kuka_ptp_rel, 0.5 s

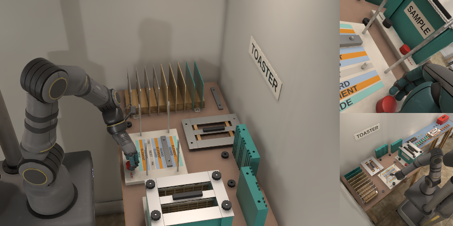R joints 14 8 60 137 -44 65 146, 304 102 46, 1 2 -100, 34 -94 -2, 30, tips 13 17 104, 18 60 105, 3 60 105. Torso joints 531. Base. Camera 275 -780 1009, 13 75 -65, 99 -17 0

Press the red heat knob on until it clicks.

PTP_REL {A1 -0.06, A2 -0.96, A3 0.28, A4 -1.27, A5 1.68, A6 2.27, A7 -2.33}
GRIP(33.5)
